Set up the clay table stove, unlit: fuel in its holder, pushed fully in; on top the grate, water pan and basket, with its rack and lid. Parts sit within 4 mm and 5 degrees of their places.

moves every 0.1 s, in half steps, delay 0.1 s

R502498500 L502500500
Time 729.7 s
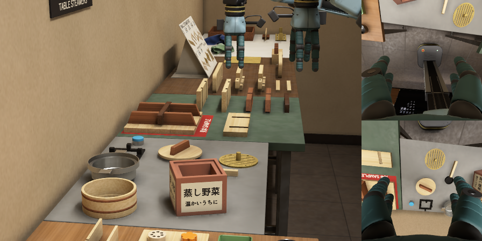C516 R541580696500600500496500400112t519434631i519566631m481566631r481434631e602535742 L578566615500600500504500600112t519566631i519434631m481434631r481566631e605530546

B503499503
B509497511
B518494523
B528491535
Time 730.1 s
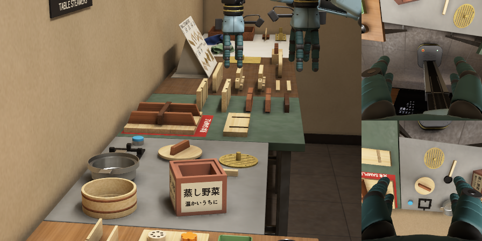C516 R538579692500600500499500400112t519434631i519566631m481566631r481434631e596535740 L577566613500600500501500600112t519566631i519434631m481434631r481566631e605530545

B537489546
B544487554
R500502500 B549485560
L504498499 B552484565
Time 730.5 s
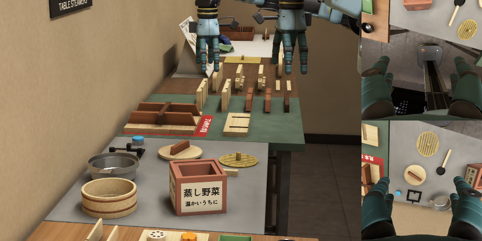C516 R514580677500600500514500401112t519434631i519566631m481566631r481434631e566535733 L564567604500600500486500599112t519566631i519434631m481434631r481566631e603530541

B554485567
B554485567
B553485565
B549486561
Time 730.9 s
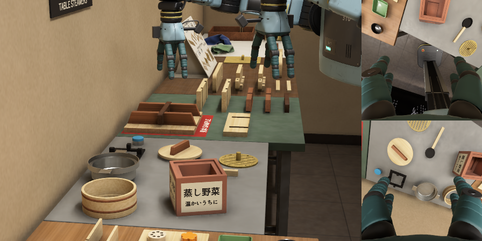C516 R489580652500600500532500405112t519434631i519566631m481566631r481434631e529535717 L553566591500600500467500594112t519566631i519434631m481434631r481566631e603530536

B543488554
B536489545
B528491535
B519494524
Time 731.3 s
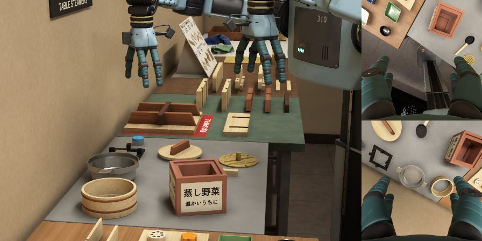C516 R475580632500600500545500411112t519434631i519566631m481566631r481434631e506535702 L546567579500600500455500589112t519566631i519434631m481434631r481566631e604530532

B510497512
hold
hold
hold
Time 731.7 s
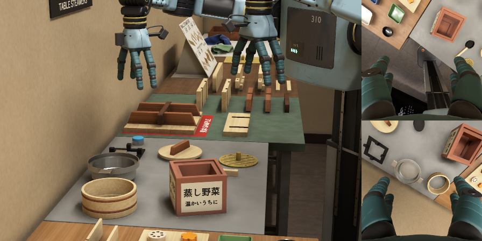C516 R473580629500600500547500412112t519434631i519566631m481566631r481434631e502535699 L545566577500600500453500588112t519566631i519434631m481434631r481566631e604530531

hold
hold
hold
hold
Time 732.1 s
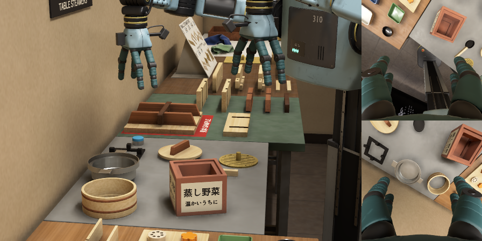C516 R473580628500600500547500412112t519434631i519566631m481566631r481434631e502535699 L545566577500600500453500588112t519566631i519434631m481434631r481566631e603530531

hold
R502506516t500502500i500498500m500498500r500502500
R501518534500498500500t500512500i500488500m500488500r500512500
R496538565500494500500
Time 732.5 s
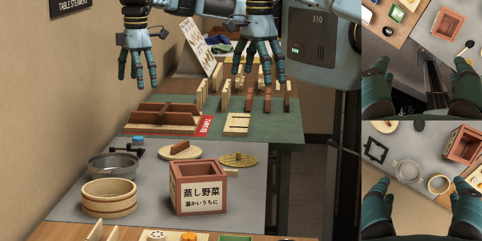C516 R473580629500600500547500412112t519436631i519564631m481564631r481436631e502535699 L545566577500600500453500588112t519566631i519434631m481434631r481566631e603530531

R493552596500488500500t500511500i500489500m500489500r500511500
R492564619500482500500t500511499i500490499m500490499r500510499
R492570629500478500500t500511500i500489500m500489500r500511500
R492572633500476500500t500511500i500489500m500489500r500511500
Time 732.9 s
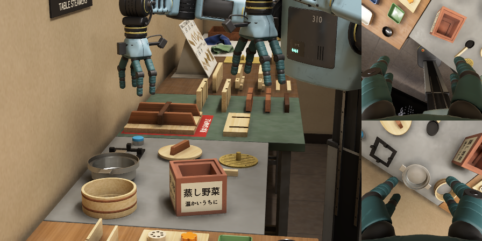C516 R472590645500600500553500415082t519452631i519550631m481550631r481450631e503539713 L545566577500600500453500588112t519566631i519434631m481434631r481566631e603530531

R492574633502476500500t500512500i500488500m500488500r500512500
R492574631502476500500t500512500i500489500m500489500r500511500
R492574631502476500500t500512500i500489500m500489500r500511500
R492574631502476500500t500505500i500489500m500489500r500511500 L502500500
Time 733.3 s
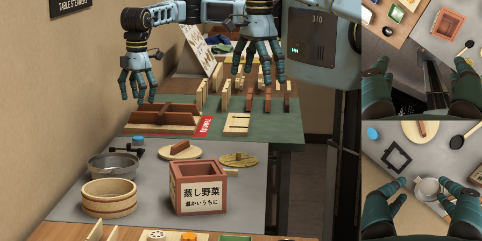C516 R470602667500600500565500424054t519466631i519537631m481537631r481463631e509545731 L545566578500600500453500588112t519566631i519434631m481434631r481566631e603530531

R492574633500476500500t500504500i500495500m500495500r500505500
R492574633500476500500t500501500
R492572631500476500500t500506499i500494499m500494499r500506499
R492572631502474500500t500501500i500499500m500499500r500501500
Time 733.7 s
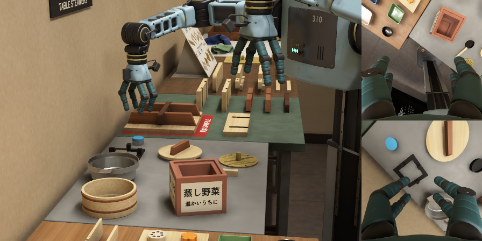C516 R468617693500600499576499435041t519472631i519529631m481529631r481471631e521549747 L545566578500600500453500588112t519566631i519434631m481434631r481566631e603530531

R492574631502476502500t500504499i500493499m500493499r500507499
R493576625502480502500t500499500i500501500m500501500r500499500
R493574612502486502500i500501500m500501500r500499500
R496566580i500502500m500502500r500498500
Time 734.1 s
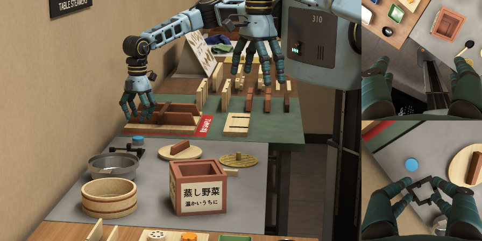C516 R467630714500600500584500445037t519474631i519527631m481527631r481473631e528550753 L545566578500600500453500588112t519566631i519434631m481434631r481566631e603530531

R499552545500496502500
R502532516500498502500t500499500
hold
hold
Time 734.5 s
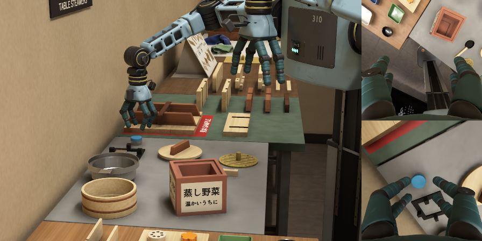C516 R466637720500600500585500447039t519473631i519528631m481528631r481472631e528551753 L545566578500600500453500588112t519566631i519434631m481434631r481566631e603530531

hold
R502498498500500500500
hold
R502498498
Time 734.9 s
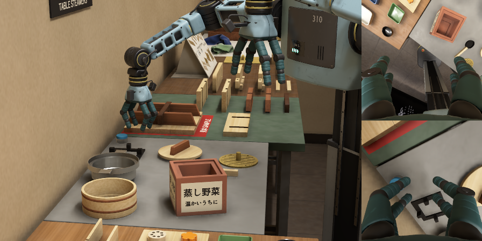C516 R466637720500600500585500447039t519472631i519528631m481528631r481472631e528551753 L545566578500600500453500588112t519566631i519434631m481434631r481566631e603530532

R500496500500504500500
R492494503500518500500
R485492508500536500500
R478490512500554500500
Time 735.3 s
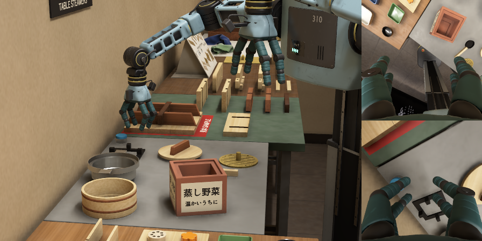C516 R465637720500600500580500440039t519472631i519528631m481528631r481472631e528551753 L545566578500600500453500588112t519566631i519434631m481434631r481566631e603530532

R474488512500568500500
R472488513500574500500
R471488511500578500500
R472488513500578500500e479498485
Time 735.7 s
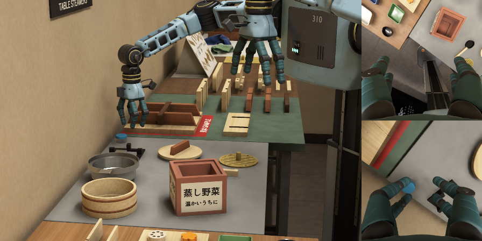C516 R460635723500600500549499413039t519472631i519528631m481528631r481472631e526552751 L545566578500600500453500588112t519566631i519434631m481434631r481566631e603530532

R470490513502576500500
R468492513502572502500
R468498513502562502500
R475510510500540502500
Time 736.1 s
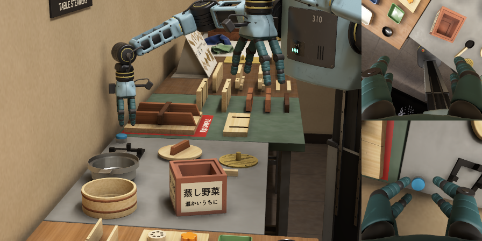C516 R454634725500600500508500400039t519472631i519528631m481528631r481472631e522552748 L545566578500600500453500588112t519566631i519434631m481434631r481566631e603530531

R487520506
R496518503
hold
hold
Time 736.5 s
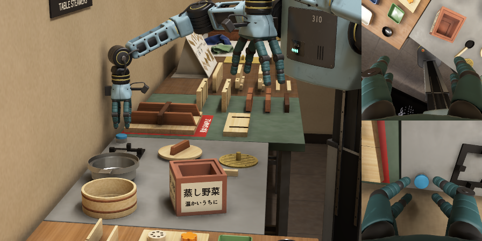C516 R452637726500600500500500400039t519472631i519528631m481528631r481472631e520553746 L545566578500600500453500588112t519566631i519434631m481434631r481566631e603530531

hold
R504496499500500500500
R502498500
R500502500
R498510500
R498522500
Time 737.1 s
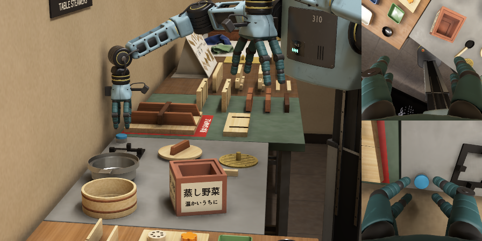C516 R452637726500600500500500400039t519472631i519528631m481528631r481472631e520553746 L545566578500600500453500588112t519566631i519434631m481434631r481566631e603530531

R500534500
R502542500
R502542500t500502500i500498500m500498500r500502500
R502534500t500512500i500488500m500488500r500512500
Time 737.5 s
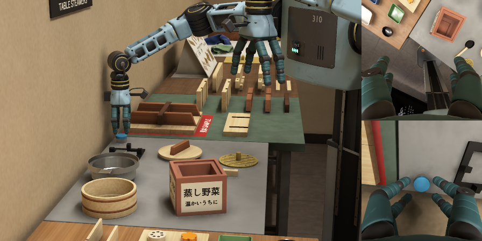C516 R451643726501600500500500400039t519472631i519528631m481528631r481472631e518555743 L545566578500600500453500588112t519566631i519434631m481434631r481566631e603530531

R502522498
R502512500t500503500i500497500m500497500r500503500
Rt500503499i500494498m500494498r500506498
R504500499t500505498i500491497m500490497r500510497
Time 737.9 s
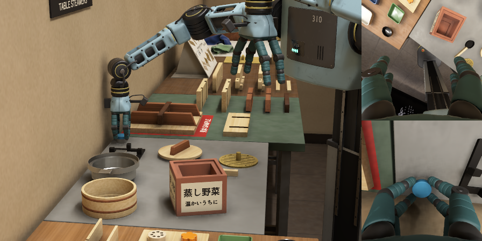C516 R451648726500600500500500400021t519481631i519519631m481519631r481481631e517557742 L545566578500600500453500588112t519566631i519434631m481434631r481566631e603530531

Rt500506498i500490497
Rt500505499
hold
Rr500508497
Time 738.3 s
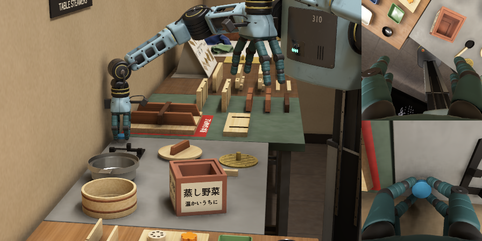C516 R451648726500600500500500400016t519483630i519516630m481516630r481484630e517557742 L545566578500600500453500588112t519566631i519434631m481434631r481566631e603530531

Rt500505498m500492497r500509497
R504486497i500492497
R506472497
R521452477500492500500i500491497m500491497r500509497
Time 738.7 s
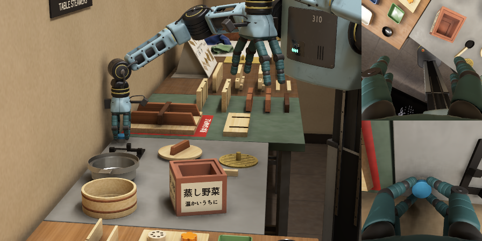C516 R451648726500600500500500400016t519484630i519516630m481516630r481484630e517556742 L545566578500600500453500588112t519566631i519434631m481434631r481566631e603530531

R541440451500480500500
R565438423500462500500t500506499i500490497m500490497r500510497
R582444404500448500500t500506498i500489496m500489496r500511496
R590454393500438500500
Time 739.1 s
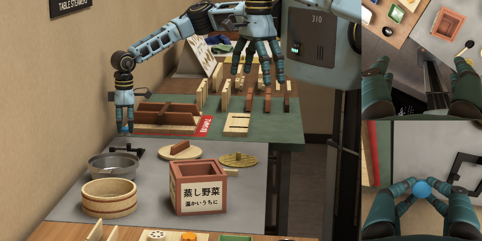C516 R457639720500600500509500400016t519484630i519516630m481516630r481484630e521553747 L545566578500600500453500588112t519566631i519434631m481434631r481566631e603530531

R596464388500434498500
R595472386500434498500
R595478384498434498500
R597484384498434498500e479496483
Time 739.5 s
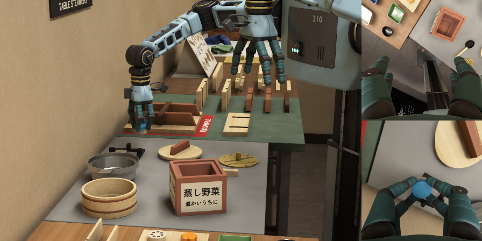C516 R471632701500600501545501410015t519484630i519516630m481516630r481484630e524551750 L545566578500600500453500588112t519566631i519434631m481434631r481566631e603530532

R599490383500432498500
R599498385500432498500
R597506386500432498500
R597512386498434498500
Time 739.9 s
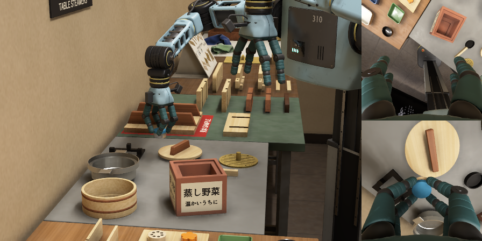C516 R487631682499600501575501434015t519484630i519516630m481516630r481484630e520551746 L545566578500600500453500588112t519566631i519434631m481434631r481566631e603530532

R597518386498434498500
R594526390498442498500e445520409
R589534397500452500500
R569540422500468500500
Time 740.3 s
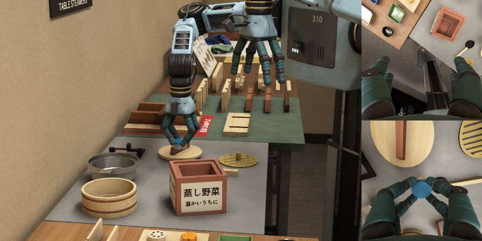C516 R505634660500600500595500470015t519484630i519516630m481516630r481484630e509555730 L545566578500600500453500588112t519566631i519434631m481434631r481566631e603530532

R543542451
R521532479
hold
hold
